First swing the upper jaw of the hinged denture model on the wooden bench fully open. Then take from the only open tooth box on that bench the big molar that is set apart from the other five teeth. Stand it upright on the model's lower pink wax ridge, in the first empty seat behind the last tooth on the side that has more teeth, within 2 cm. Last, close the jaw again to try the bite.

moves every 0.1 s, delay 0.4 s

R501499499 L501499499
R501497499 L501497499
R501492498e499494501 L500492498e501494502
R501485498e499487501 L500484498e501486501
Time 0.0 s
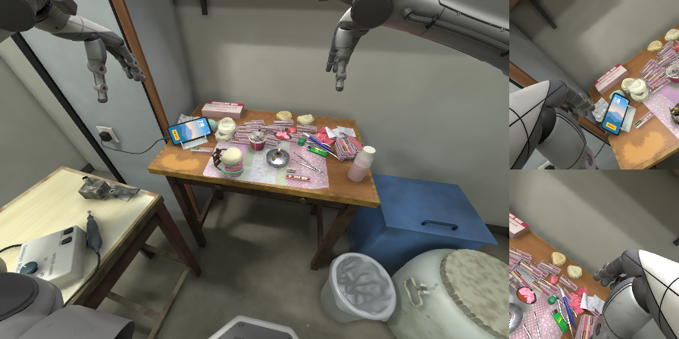C545 R548544371500600500520500598104t509490633i525612635m507613635r489613631e612524297 L422546363500600500480500402104t509510633i525388635m506387635r489387631e358544292

R501478498e499481501 L501477498e501481502
R501474498e498478501 L501473498e502478504
R500474499e498477501 L501473499e502478504
R500477499e498479501 L501476499e501479503
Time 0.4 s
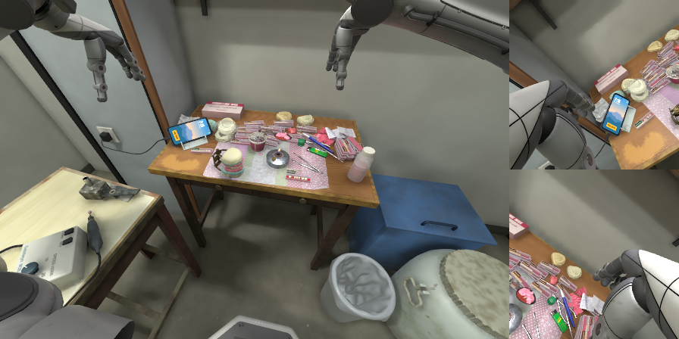C545 R548543371500600500520500598104t509490633i525612635m507613635r489613631e612525297 L422546363500600500480500402104t509510633i525388635m506387635r489387631e358545292

R501480499e499482501 L501480499e501482502
R501481499e500483501 L500482498e501483501
R501479498e499481501 L501479498e501481502
R501479498e499481501 L501479498e501481502
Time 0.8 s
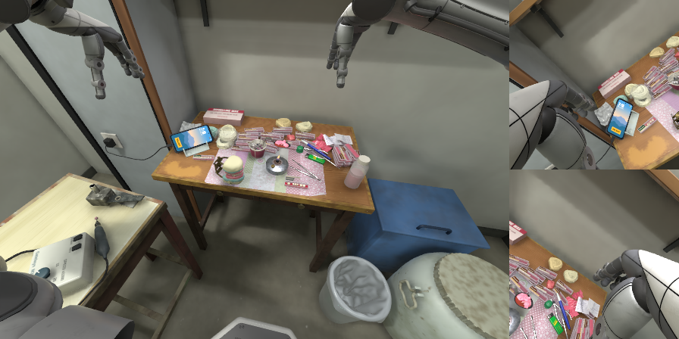C545 R548542371500600500520500598104t509490633i525612635m507613635r489613631e612523297 L422544363500600500480500402104t509510633i525388635m506387635r489387631e358543292

R501480498e499482501 L501480499e501482502
R501480499e499482501 L501480499e501482502
R501481499e499482501 L501480499e501482502
R501480499e499482501 L500480498e501483502
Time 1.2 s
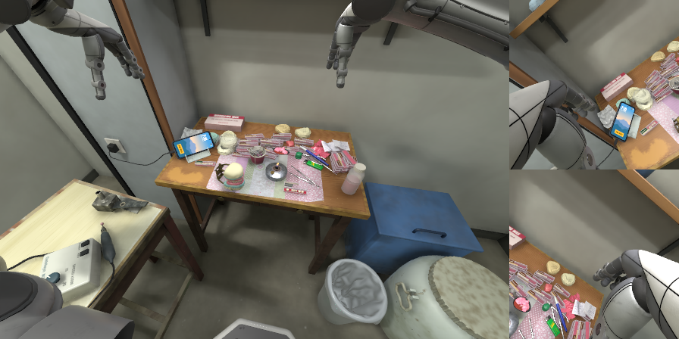C545 R548542371500600500520500598104t509490633i525612635m507613635r489613631e612524297 L422544363500600500480500402104t509510633i525388635m506387635r489387631e358544292

R501481498e499483501 L500481498e501483502
R501484498e500485501 L501484498e500485501
Re501490501 L501491498e500490501
R501497499
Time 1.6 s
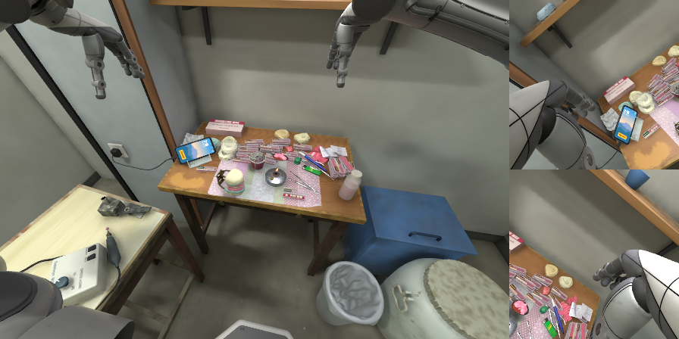C545 R548542371500600500520500598104t509490633i525612635m507613635r489613631e612523297 L422544363500600500480500402104t509510633i525388635m506387635r489387631e358543292

hold
hold
hold
hold
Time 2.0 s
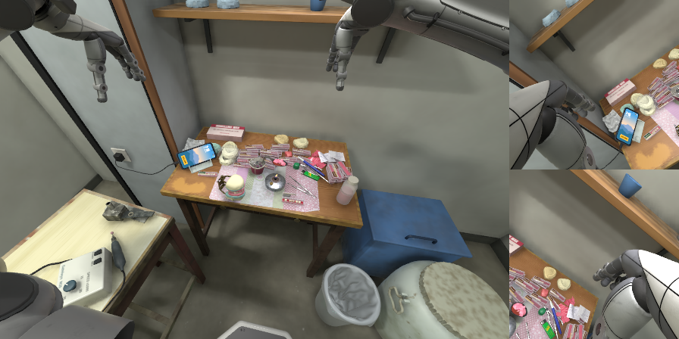C545 R548544371500600500520500598104t509490633i525612635m507613635r489613631e612524297 L422546363500600500480500402104t509510633i525388635m506387635r489387631e358544292

Lt501494502i500496498m500498500
R501499498 Lt505469505i501488495m500487498r499495499
Lt511431498i502472485m499471493r497481493
Lt517406476i503467477m499460483r495474488
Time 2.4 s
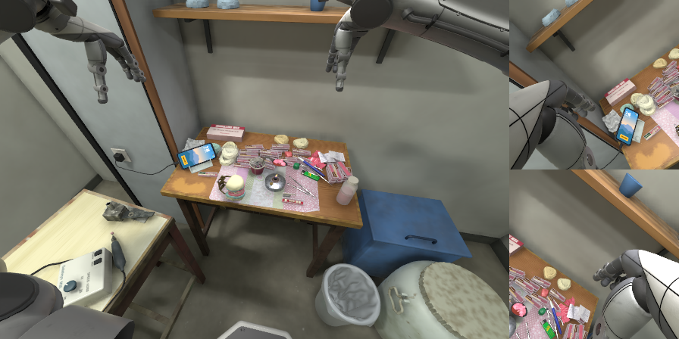C545 R548544371500600500520500598104t509490633i525612635m507613635r489613631e612524297 L422546363500600500480500402104t509510633i525388635m506387635r489387631e358544291

Lt517419463i503471475m498467482r494467479
Li502484484m499482487r496481487
Lm499490491r498492493
Lt501496495i498505505m500498497
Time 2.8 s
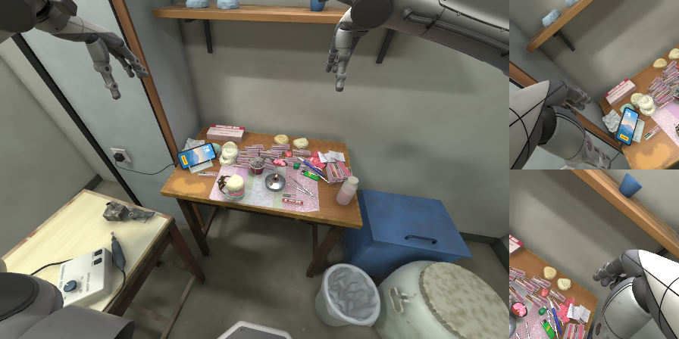C545 R548544371500600500520500598104t509490633i525612635m507613635r489613631e612524297 L422546363500600500480500402079t517460637i526367625m506364631r487373627e358544291

Lt499508501i492529522m499529518r500515510
Lt496525499i489562529m500587516r503559519
Lt494545490i493578519m502607475r506597490
Lt494543485i499565504m502574450r507582453
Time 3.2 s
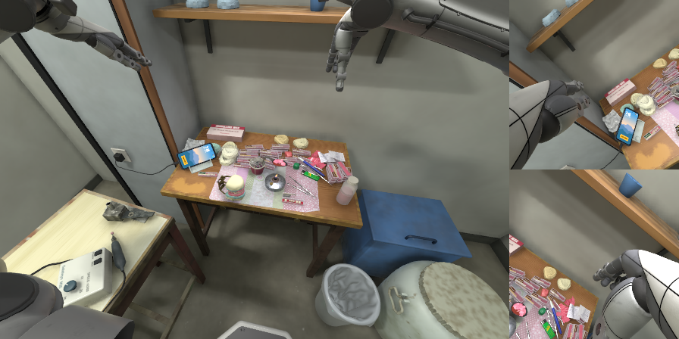C545 R548544371500600500520500598104t509490633i525612635m507613635r489613631e612524297 L422546363500600500480500402038t530396602i528348609m505336612r482349611e358544291

Li502536498m502527459r509541444
Lt500509489i501513498m501504486r502508469
Lt500504496i500505499m501501493
Lt500503498r500500497
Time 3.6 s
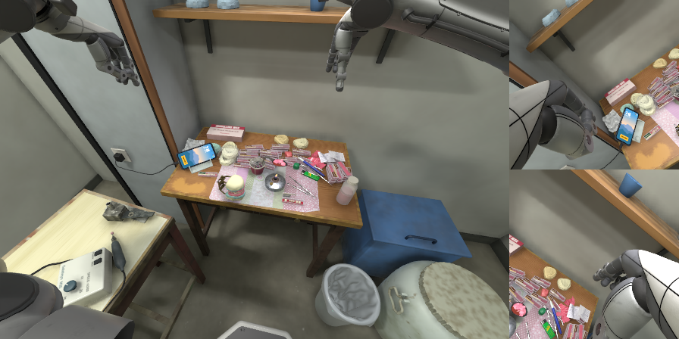C545 R548544371500600500520500598104t509490633i525612635m507613635r489613631e612524297 L422546363500600500480500402000t524434603i517419639m505442611r483437617e358544291

Lt500502498i500505498m500500497e498488494
Lr500500499e495472484
L501498498e494464478
Le497465480
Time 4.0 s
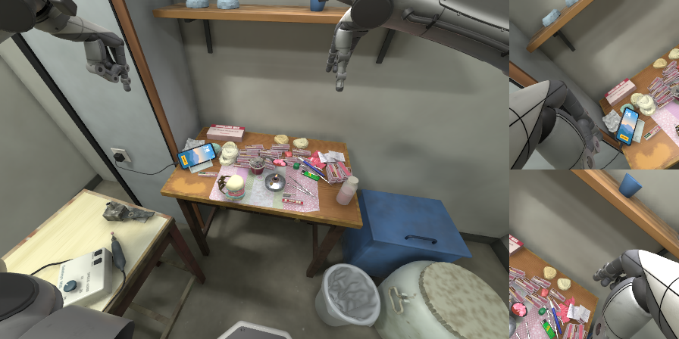C545 R548544371500600500520500598104t509490633i525612635m507613635r489613631e612524297 L422546363500600500480500402000t522452588i519446635m507453581r489456572e358544291

Li500498501e499470483
Le500474485
Le501480489
Le501485492
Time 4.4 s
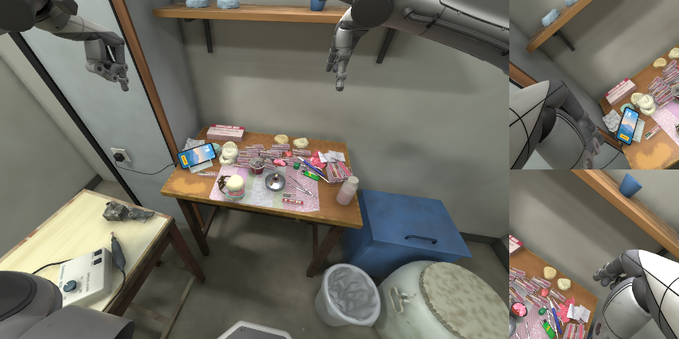C545 R548544371500600500520500598104t509490633i525612635m507613635r489613631e612524297 L422546363500600500480499402000t522453587i519451634m507453581r490456571e356531283

Le502488495
Le502490497
Le502492498
hold
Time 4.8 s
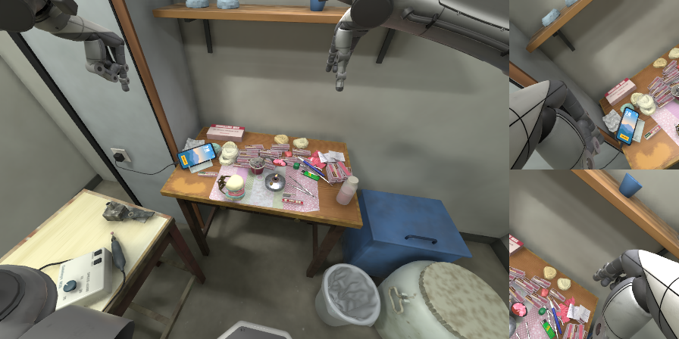C545 R548544371500600500520500598104t509490633i525612635m507613635r489613631e612524297 L422546363500600500480500402000t522453587i519449634m507453581r490456571e356521277

Le502494500
hold
Le502493499
hold
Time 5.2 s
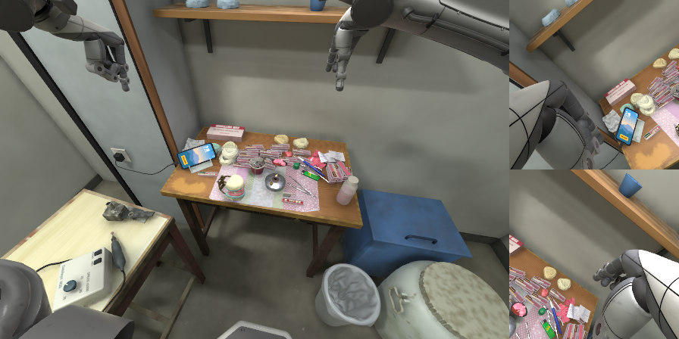C545 R548544371500600500520500598104t509490633i525612635m507613635r489613631e612524297 L422546363500600500480500402000t522453587i519449634m507453581r490456571e356517275

Le502493499
hold
R497504498501501501500t500502501i500498501m500497500r500497500 L503503498501499499500
R488516496501502503500t501505501i500495501m500495500r500495500 L508517496502495495500
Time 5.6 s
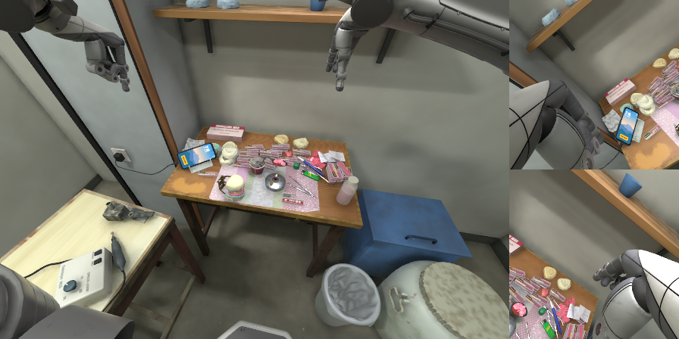C545 R548544371500600500520500598104t509490633i525612635m507613635r489613631e612524297 L422546363500600500480500402000t522453587i519449634m507453581r490456571e357515274

R479528494502503506500t501505500i500496500m500495500r500495500 L514530495503491491500
R472537492503504508500m500496500r500497500 L519540493504489488500
R469541492503505509500t500501500i500503498m500498500 L521544493505488487500
R468543491503505509500i500504498 L522546492505488486500
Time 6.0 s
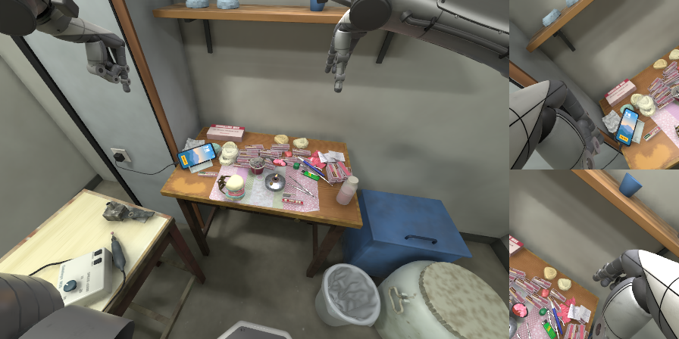C545 R546547371498600500522500598100t509493634i525608636m507610635r489610631e612526298 L423549363503600501483502402000t522452587i519449634m507453581r490456571e356514272

R472538492503504508500t500503501i500508498 L520541492505489487500
R481527494502503506500t500508501i500505499m500498500 L515528494503492491500e501500505
R489515496501502504500t500499500i501505498m500499500 L510516496502495494500e504494506
R492511496501501503500i500499499m500501500 L509511496502496495500e506490506
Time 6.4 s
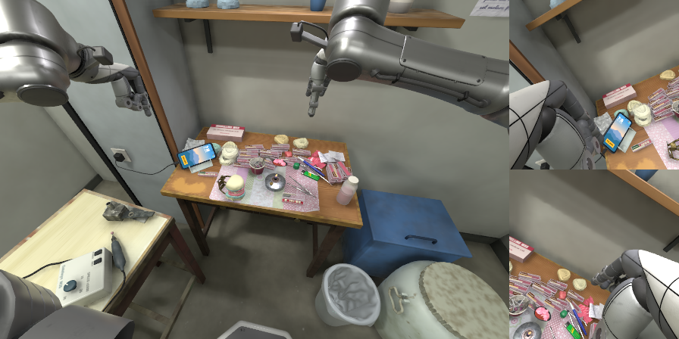C545 R535561369488599505528499596093t510496634i524603637m506606635r489607631e611535301 L431564361517598508498508400000t522452587i519449634m507453581r490456571e355516270

R492511496501501502500i500498499m500501500 L508514495502496496500e505490506
R492511497501502502500 L506515495501496496500e506490507
R492511497501502502500 L504514496501496496500e506492508
R490513496501502503500 L505515497501496496500
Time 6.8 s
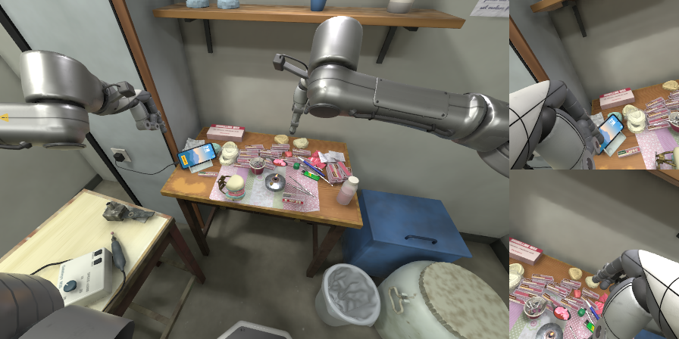C545 R526572367481598508532498595094t510497634i525608636m506606635r489607631e608546304 L437576360529595514510512401000t522452587i519449634m507453581r490456571e355516272

R482524494502503505500e491519503 L511525496502493493500
R473536493503504507500 L516536494504489489500
R468543492503505509500 L519540492505488486500
R467543492503505509500 L520539492505488485500e514519543
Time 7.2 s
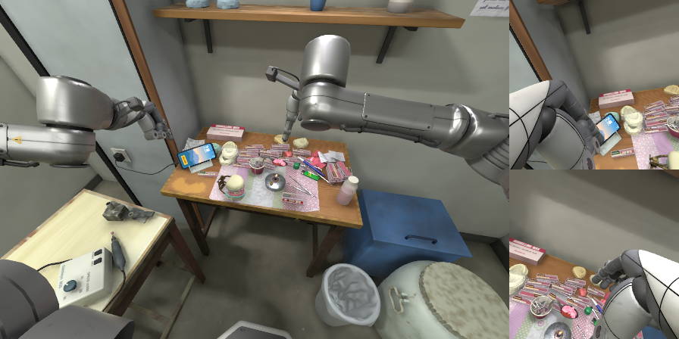C545 R523577367478597510534498594094t510496634i525606635m506606635r489607631e606549305 L439581359533593518516513402000t522452587i519449634m507453581r490456571e357514273

R468543491504505509500 L519537492505488486500e514530544
R469542492504504509500 L518535493505488486500e512541541
R473536494503503507500 L516530493504489487500e505552529
R479530496502503505500 L513525494503491489500e498561514
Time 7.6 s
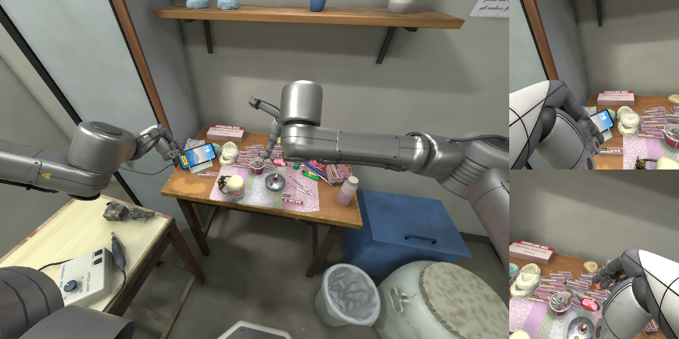C545 R509594364468593516541499591094t510496634i525606635m506606635r489607631e598564307 L447597357545584530535515407000t522452587i519449634m507453581r490456571e362516289

R481526496502503504500 L510522495503492491500e494564504
R482527498501502504500e489514499 L510524495503491491500e497571499
R483528500501502504500e484520497 L513527494504490489500e501581495
R485527503e484522495 L515531495505489488500e507589489
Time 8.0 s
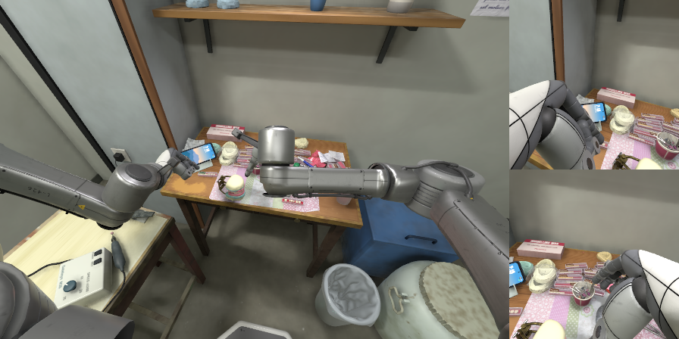C545 R498608362461589521545499589094t510496634i525606635m506606635r489607631e592576306 L453608355553574541550513414000t522452587i519449634m507453581r490456571e365530300

R486526503e484519496 L517536497505488487500e514594482
R489520504e488511498 L518538499505488488500e520589478
R493516503e491508499 L518539502504490490500e524578476
R496509502e494504499 L517534505503493493500e523561478
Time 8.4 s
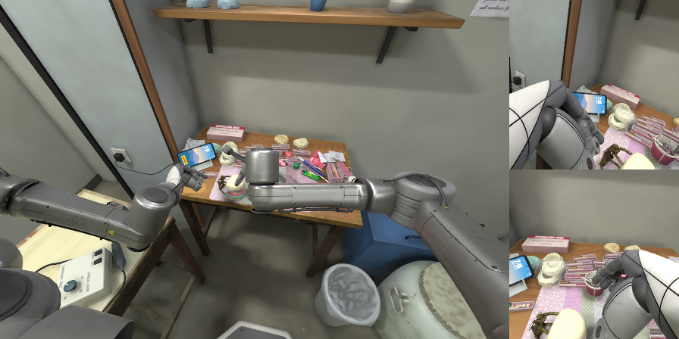C545 R489621363457587524548500587094t510496634i525606635m506606635r489607631e584587305 L459620354557563553564507423000t522452587i519449634m507453581r490456571e365569299

L515528507502497496500e520543482
R500500499 L512521507501499498500e515528488
L508516506e511519492
L505509504e507511496
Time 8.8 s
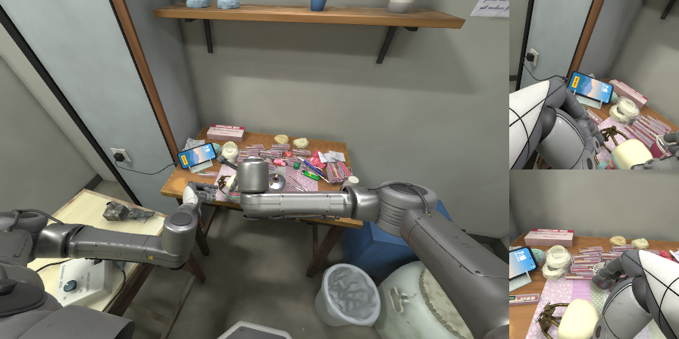C545 R485629365457587524548500588094t510496634i525606635m506606635r489607631e580590305 L466635356557552564575501433000t522452587i519449634m507453581r490456571e374601290

hold
hold
L501499499
hold
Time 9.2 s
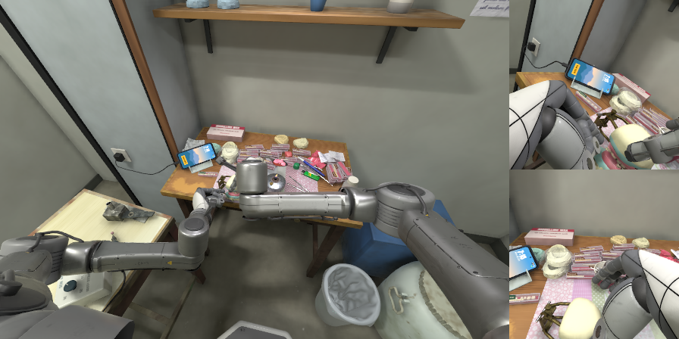C545 R485629365457587524548500587094t510496634i525606635m506606635r489607631e579591305 L469643358557550565575500434000t522452587i519449634m507453581r490456571e378609286

hold
hold
R502498498 L501498498
hold
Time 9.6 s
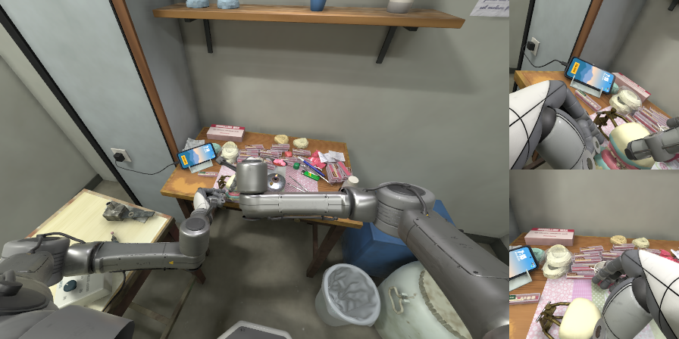C545 R485629365457587524548500587094t510496634i525606635m506606635r489607631e579591305 L469643359557550565575500434000t522452587i519449634m507453581r490456571e379610285

hold
hold
R499502500t500502500i500496500m500496500r500497500 L501501500502504501500e498501494
R497506501t501505500i500494500m500493500r500493500 L501502501504508503500e494502488
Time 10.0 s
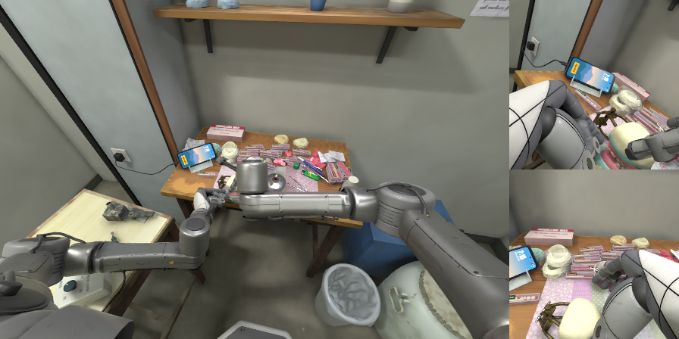C545 R485629365457587524548500587094t510496634i525606635m506606635r489607631e579591305 L469643359557550565575500434000t522452587i519449634m507453581r490456571e379610285

R495509501t501508500i500494500m500495500r500490500 L499504501505510503500e493502485
R494511501t501508500i500494500m500495500r500495500 L499503502505510503500e493502485
R494512502t500503500m500495500r500496500 L500503502505510503500e494502485
R495511502i500499500m500499500 L500503502506510503500e495502486
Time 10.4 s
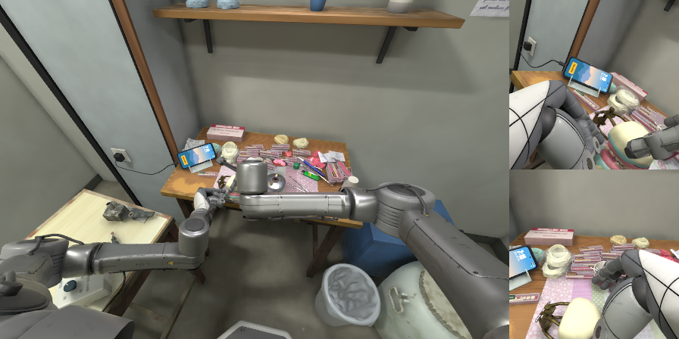C545 R485630365457587524548500587088t510498634i524602635m506602635r489604631e579591305 L470643359560550563572503430000t522452587i519449634m507453581r490456571e378611283

R495510502t500506500i500495500m500498500 L500504502506510503500e496503487
R496509501t500499500i500499500 L501504503505510503500e498504488
R496508501t500499500i500499500m500499500 L504504504504507502500e502507491
R497507501t500499499i500502500 L505504504503505501500e505508495
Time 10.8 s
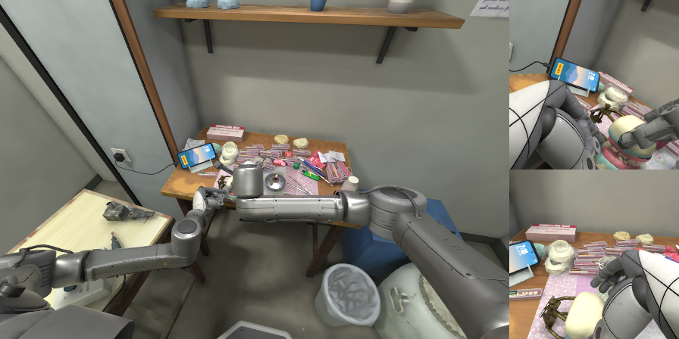C545 R482635366457587524548500587076t511504634i524597635m506597635r489597631e576593304 L470645360566548558561511421000t522452587i519449634m507453581r490457571e375612277

R498506500 L505505503e506509495
R498504500t500501500 L503505502e506509495
Li499499500e505506497
hold
